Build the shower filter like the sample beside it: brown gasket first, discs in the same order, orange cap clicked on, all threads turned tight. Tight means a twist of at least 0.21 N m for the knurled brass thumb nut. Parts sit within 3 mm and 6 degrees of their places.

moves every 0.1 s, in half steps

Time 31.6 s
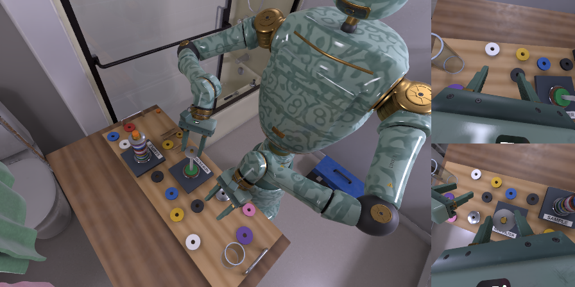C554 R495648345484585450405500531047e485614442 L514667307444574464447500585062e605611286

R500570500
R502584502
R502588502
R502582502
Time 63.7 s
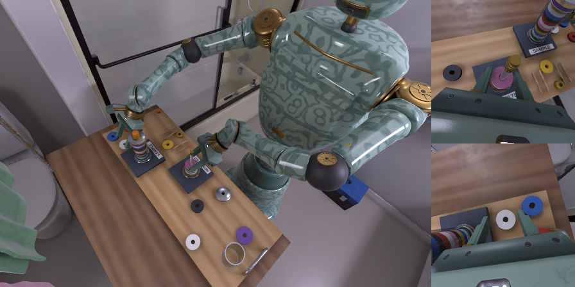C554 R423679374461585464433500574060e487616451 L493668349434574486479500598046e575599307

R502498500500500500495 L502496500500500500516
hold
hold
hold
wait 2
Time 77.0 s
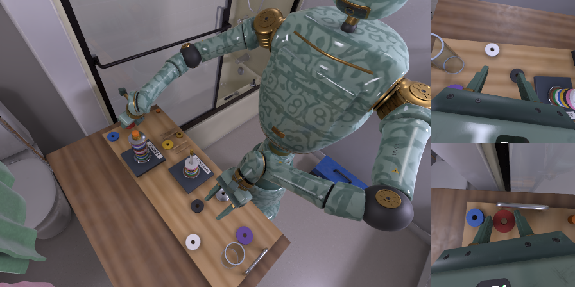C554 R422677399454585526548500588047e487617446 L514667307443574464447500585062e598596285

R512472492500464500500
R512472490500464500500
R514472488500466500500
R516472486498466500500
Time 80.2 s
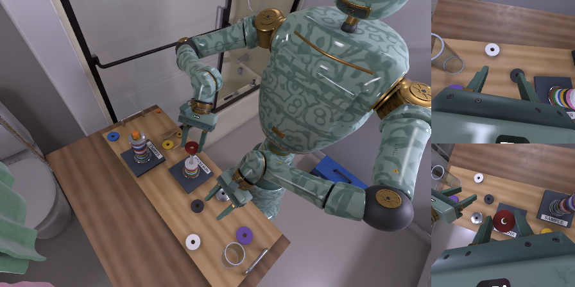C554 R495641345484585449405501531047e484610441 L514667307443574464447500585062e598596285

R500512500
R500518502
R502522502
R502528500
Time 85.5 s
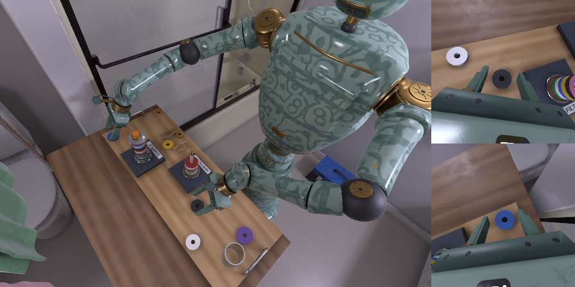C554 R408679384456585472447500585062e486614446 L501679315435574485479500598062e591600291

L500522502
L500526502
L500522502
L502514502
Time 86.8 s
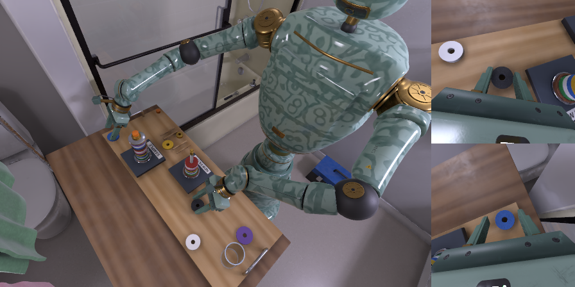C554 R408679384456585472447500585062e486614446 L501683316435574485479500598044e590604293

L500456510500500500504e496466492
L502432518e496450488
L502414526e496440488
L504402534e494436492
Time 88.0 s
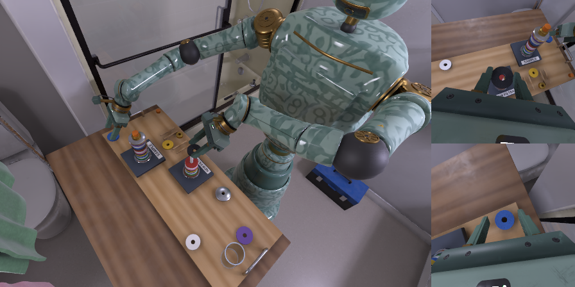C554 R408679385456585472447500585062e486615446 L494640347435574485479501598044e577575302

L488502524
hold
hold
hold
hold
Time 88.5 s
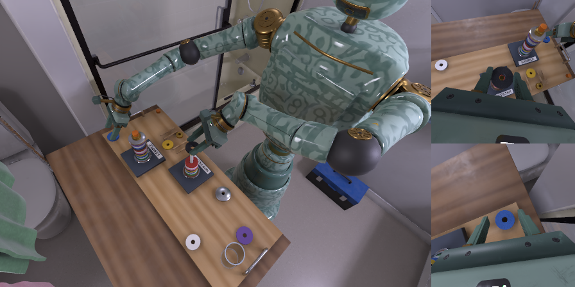C554 R408679384456585472447500585062e486615446 L494640349435574486479500598044e575576305

R500510500 L500502502
R500522498 L498506502
R500528498 L498512500
R500524498 L500516500
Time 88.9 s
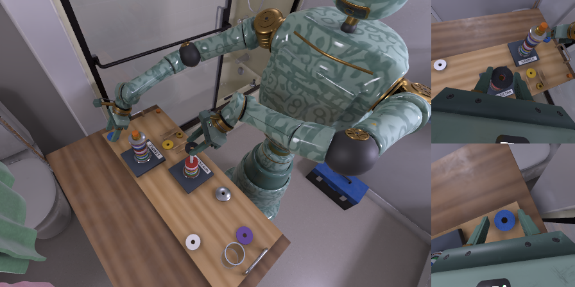C554 R408682384456585472447500585062e486616444 L493641349435574486479500598044e574577305

R500514500 L500520500
L502528500
L502544500
L500558500
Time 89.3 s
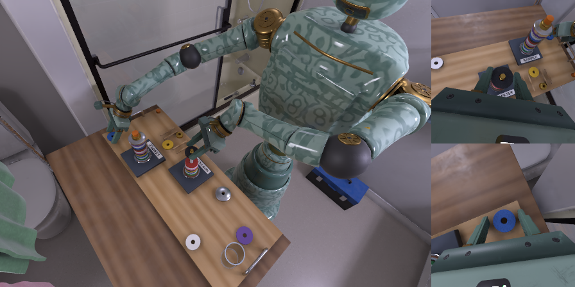C554 R407685384456585472447500585062e487617443 L493649349435574485479500598044e574581306

L500560500
L502554500
L502538500
L502522500
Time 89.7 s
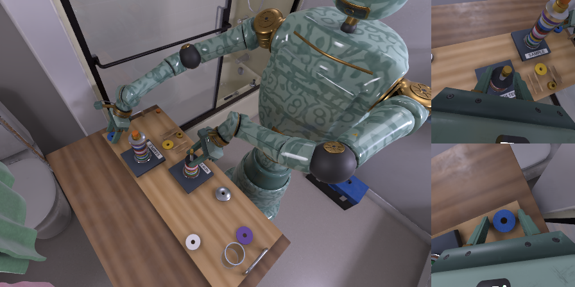C554 R407685384456585472447500585062e487617443 L493661349435574486479500598044e573590307

L502508500
hold
hold
hold
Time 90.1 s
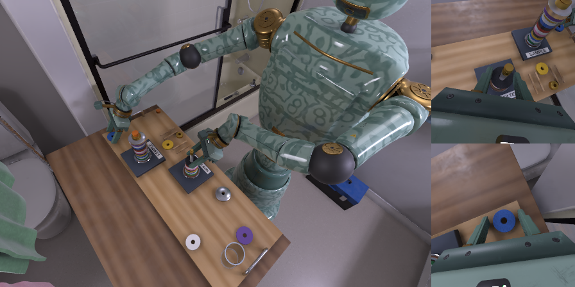C554 R407685384456585472447500585062e487617443 L493662349435574486479500598044e573591307

R502498500500500500476 L500498500500500500518
hold
R500500502
hold
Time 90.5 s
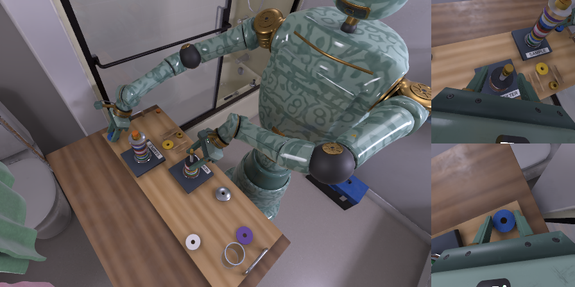C554 R408685384456585472447500585047e487617443 L493662349435574486479500598062e573590307

R502494500 L506498500
R504484500 L514494500500498500500
R510464500498496500500 L530488494500494500500
R522440500500490500500 L550482482500490500500
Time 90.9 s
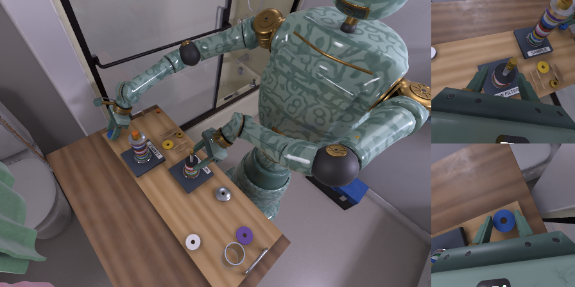C554 R409679384456585471445500584046e486616446 L498660348435574484476500597062e574590305

R536422500500486500500 L558482462500488500500
R552416498500482500500 L550492434500486500500
R564418496500478500500 L534506414500488500500
R574426490500478498500 L514516404500490500500
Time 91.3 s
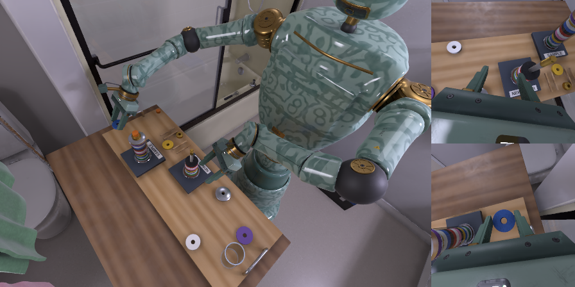C554 R420662384460585465434499575046e486609460 L507660333437574478467500594062e583587295

R580432484500478498500 L502524402500492500500
R584438478500478498500 L494528404500492500500
R588446472500480498500 L488530408500492500500
R590454468500480498500 L486532410500492500500
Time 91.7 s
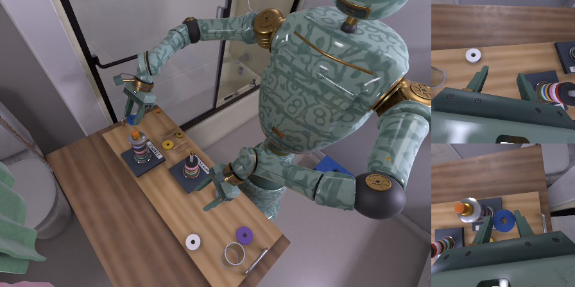C554 R437650380465585460425500566046e486603468 L505665314438574475462500593062e590590289

R592460462500480498500 L484534410500490500500
R592466458500482498500 L482536412500488500500
R592472454500484498500 L484538418500486500500
R592476450500484498500 L486536426498484500500
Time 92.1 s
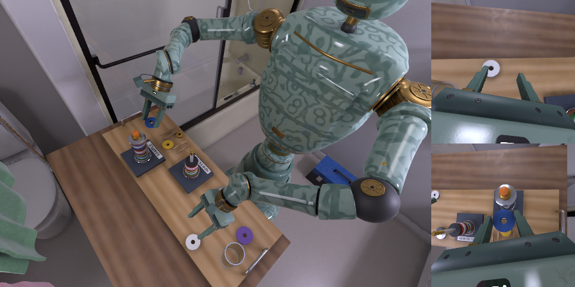C554 R457643371471585456417500555046e486602467 L501674295441575470454500589062e592594289

R592480446500484500500 L488528440498486500500
R592486444500484500500 L492518460500490502500
R590490442500484498500 L496510480500494502500
R588494440500484498500
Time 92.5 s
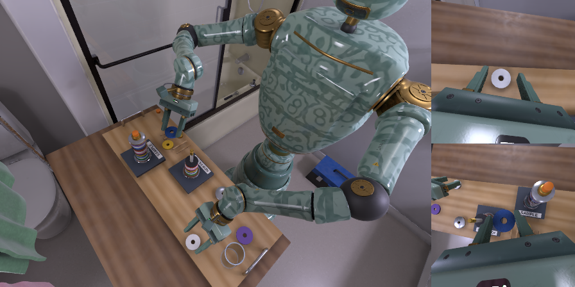C554 R479639357477585453410500543046e483605457 L499679285443574464447500585062e590598291

R582498442498484500500 L500500500
R574502444498484500500 Le496494502
R560504454500486500500
R542504470500488500500
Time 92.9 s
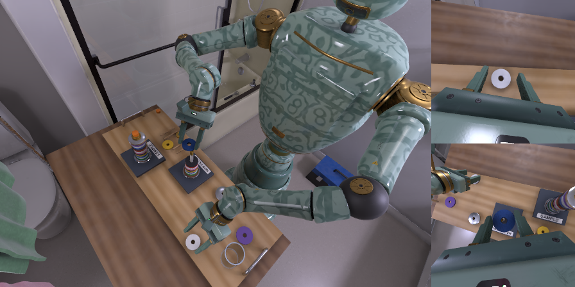C554 R494640346482585450406500533046e483608443 L499679285443574464447500585062e590597291

R524504484
R510502494
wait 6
R500500502
hold
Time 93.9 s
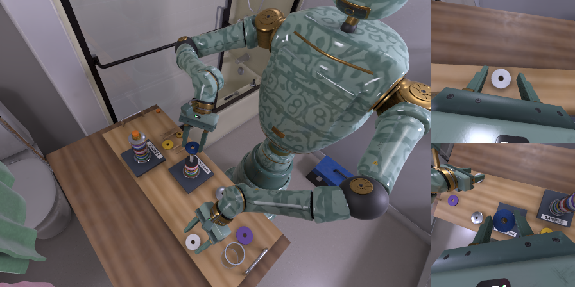C554 R495641345483585450405500531046e483609441 L499679285443574464447500585062e590597291

hold
R498502500 L500510500
R496506500 L500522500
R498510500 L500526502
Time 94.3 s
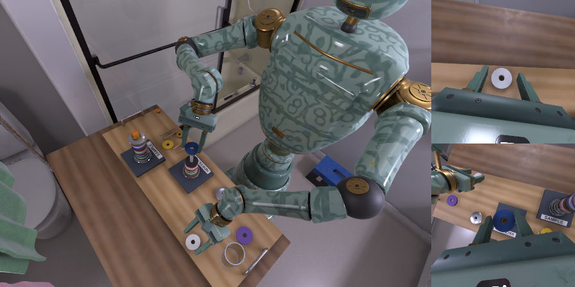C554 R495641345483585450405500531046e483609441 L499681285443574464447500585062e589599292

R500514502500498500500 L500524502
R500518502 L500514500
R500524500
R500538500 L502498500
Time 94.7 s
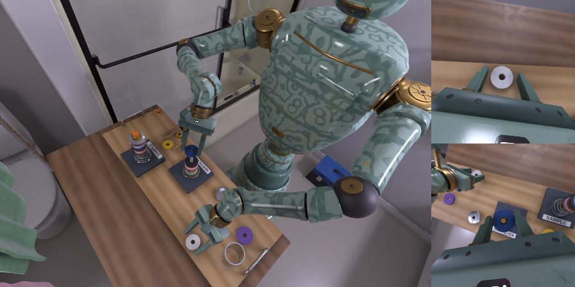C554 R495646345484585450405500530046e484612442 L499685285443574464447500585062e589602293

R500550500
R500554502
R500552502
R500536500
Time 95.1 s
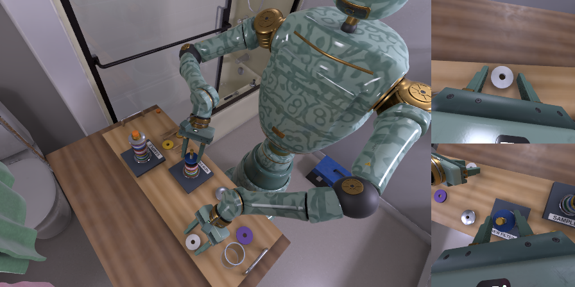C554 R495658345484585449405501530046e487617443 L499685285443574464447500585062e589602293

R500520502
R500508502
hold
R500500500
hold
R500500500500500500516 L500500502500500500476
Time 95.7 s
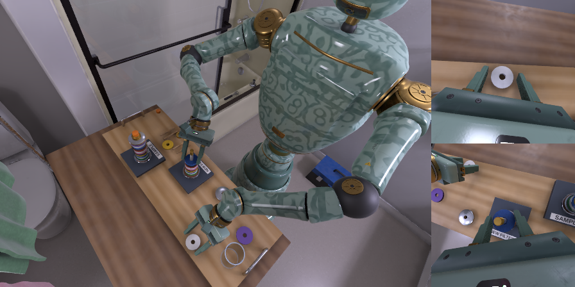C554 R495660345484585449405500531046e488618444 L499685285443574464447500585062e589602293

hold
hold
hold
R502498502 L500496500
R502496512 L500486502500500500492
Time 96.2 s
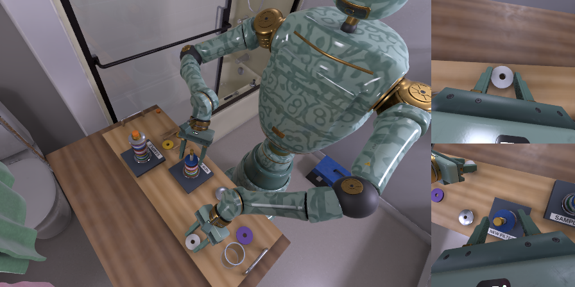C554 R495660345484585449405500530062e488618444 L499685285443574464447500585045e589602293

R502492524500502500500 L500472506
R498488544498504500500 L498450518500504500500
R488486560496508502500 L496430532500508500500
R462492566494514504500 L498420548500512500500
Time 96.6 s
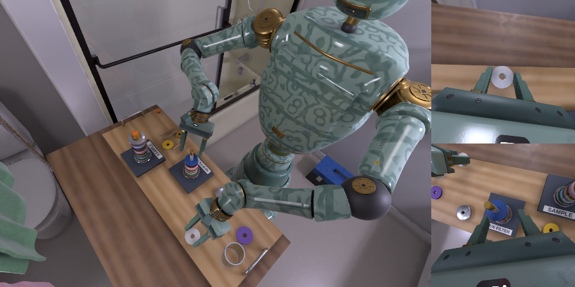C554 R493658354482584449406500534062e487616453 L498674289442574466450500586045e590595290

R438500564490520504500 L498420564500514498500
R420508554490524504500 L498426576500514498500
R412514540490522506500 L496432582502514500500
R410520532492520506500 L494438584502514500500e484452512
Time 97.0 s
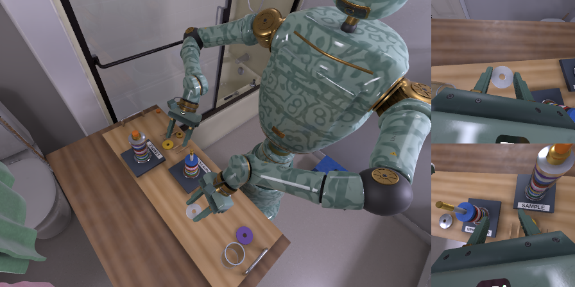C554 R477660365471579447413500549062e489611467 L498658304439574472459500591045e589584289

R412522530492520506500 L494442588500514500500
R420524528492516504500 L494446592500512500500
R432522524494512504500 L492448594500512500500
R450516516496510504500 L490454596500512500500
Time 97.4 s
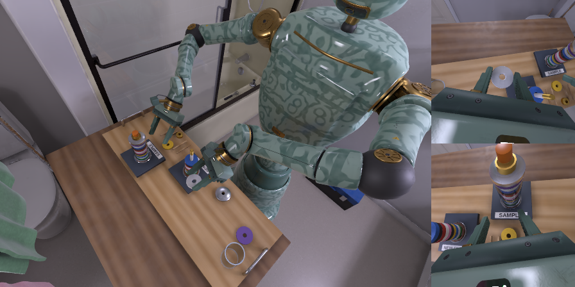C554 R459665371462575446419501559062e491610472 L496645324436574478468500595045e584575294

R470510508498508504500 L490462596500512500500
R488504504 L490474594500512500500
L490488584500510500500
R502500500 L492498562500508500500
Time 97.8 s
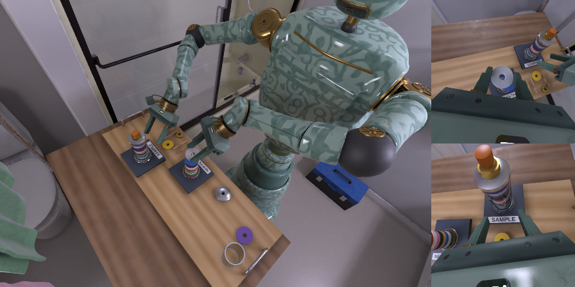C554 R455666372459574447421500562062e491611472 L494640344435574484476500597045e576571303

L496504538500506500500
L500504516
hold
hold
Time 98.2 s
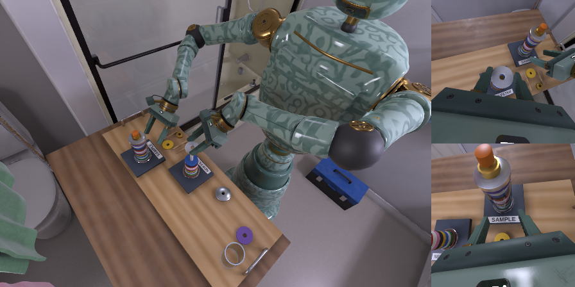C554 R455667372459574447421500562062e491611472 L494641349435574486479500598045e574572306

hold
L500502500
L498508500
L498514502
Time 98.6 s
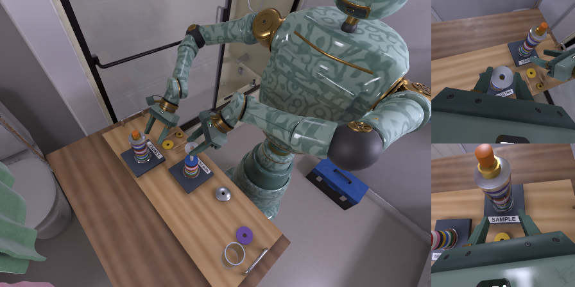C554 R455667372459574447421500562062e491611472 L493642349435574486479500598045e574573306

L500520500
L500530500
L500538500
L502548500
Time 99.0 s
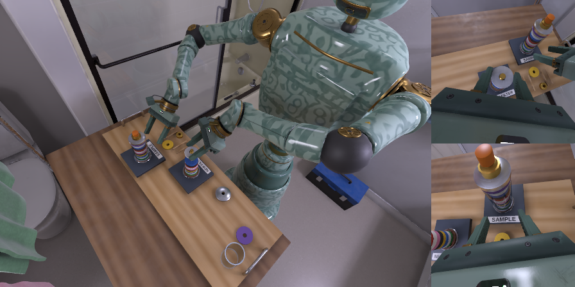C554 R455667372459574447421500562062e491611472 L493649349435574486479500598045e573578307

L502556500
L500544500
L502526500
L502510500
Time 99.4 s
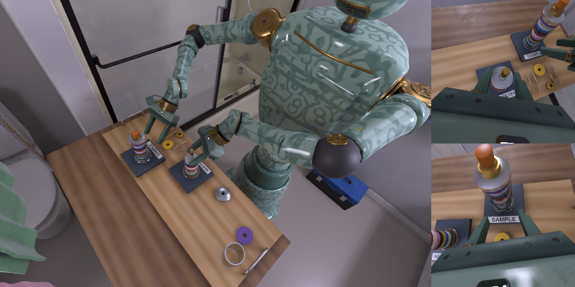C554 R455667372459574447421500562062e491611472 L493657349435574486479500598044e572584308

hold
hold
R500500500500500500493 L500500500500500500529
hold
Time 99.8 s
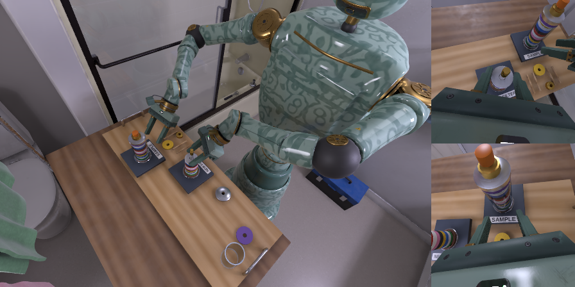C554 R455667372459574447421500562055e491611472 L493658349435574486479500598061e573585308

hold
hold
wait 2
L502496500
R502500502500504500500 L512492498
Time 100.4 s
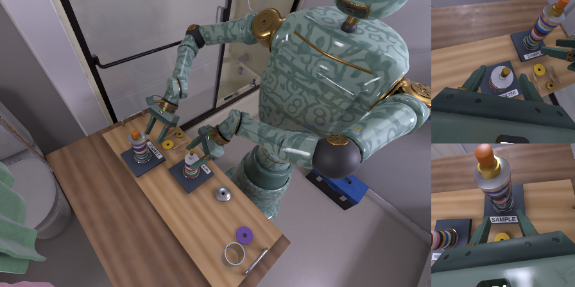C554 R455667372459574447422500562055e491611472 L494657349435574486479500598072e573585308

R504502502500510500500 L526486490
R510506502500518500500 L546476474500498500500
R512510504500526500500 L562470456500494500500
R510510506500532500500 L562472434500490500500
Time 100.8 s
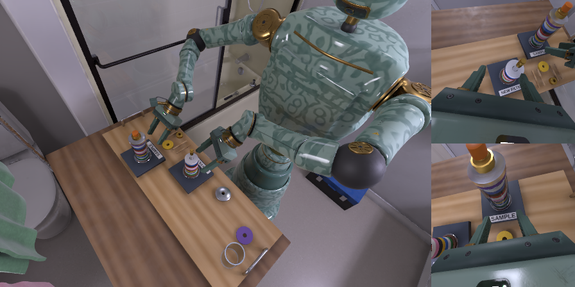C554 R457668373452574453430500571055e492614470 L502653344435574484477500597072e578580300

R510510506500534500500 L556478414500488500500
R510510506500536500500 L548488400500486500500
R510508506500538500500 L540498394500484498500
R510508508500538500500 L534504394500486498500
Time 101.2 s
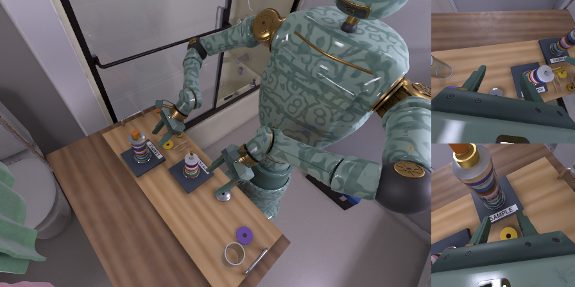C554 R459670374441574469455501589055e493621465 L513650320437574477466500594072e592576288

R510508508500536500500e516542466 L530506394500488500500
R510508508502536500500 L530510394500488500500
R510510508502536500500 L532512394500488500500
R510510508500536500500 L534514398500490500500e556498476
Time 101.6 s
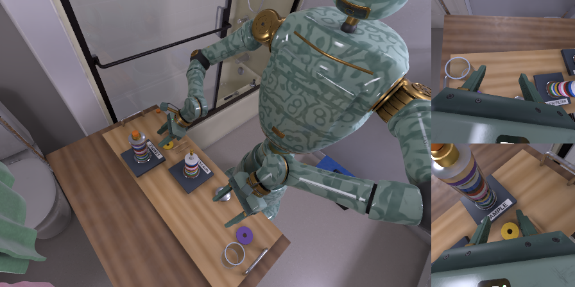C554 R461673376435575487481500598055e497630457 L520653297439574472458500591072e607577279

R512512508500536502500 L536516398500492500500
R516514510500536500500 L534514406500494500500
R516516510500536500500 L534514416
R516518508502534500500 L526510442500498500500
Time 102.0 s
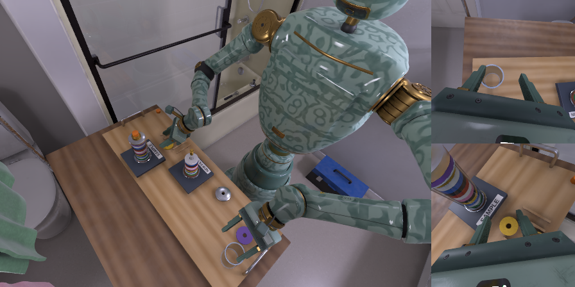C554 R464676378434575505508501600055e502638449 L527656277440574470455500589072e619577275

R518518506502530500500 L516506466
R514514506500522500500 L508504484
R508510504500514500500
R504504502
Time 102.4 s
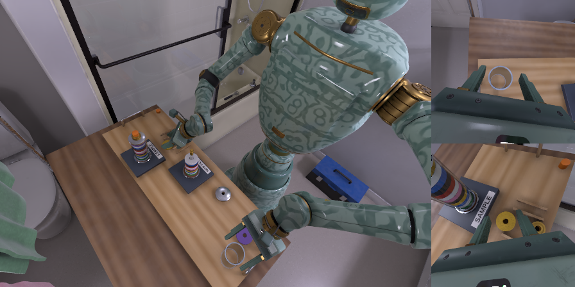C554 R467679379435575515523500597055e508643443 L529657274440574470455500589072e621577275

hold
L500498500
hold
R500500502
R498504504
R498508504
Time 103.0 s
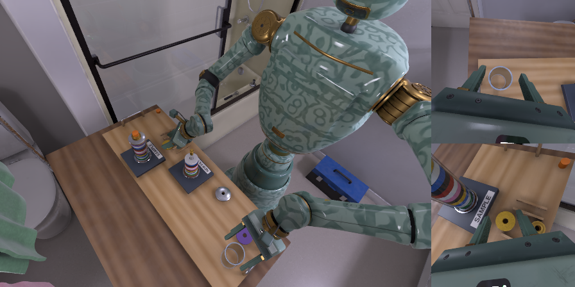C554 R467679379435575515522500597055e508643443 L528657274440574470455500589072e621577275

R498516504
R500522502
R500520500
R500512500
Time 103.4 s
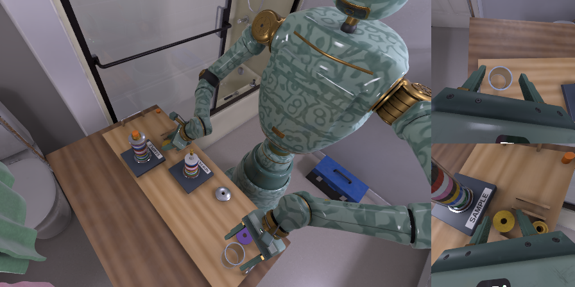C554 R466683379435575515522500597055e508643444 L528657274440574470455500589072e621577275

R500504502
hold
R502500500
hold
hold
